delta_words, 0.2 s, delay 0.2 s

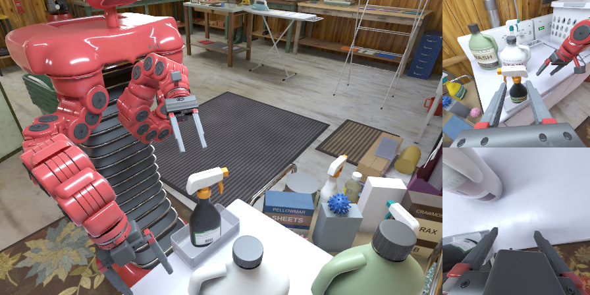R -151 561 328, 34 94 -8, -85 26 -46, 80. L -68 381 559, 29 50 -81, -94 0 -34, 42. Camera 1542, 0 56 83, 100 0 0

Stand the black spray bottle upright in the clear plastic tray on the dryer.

done
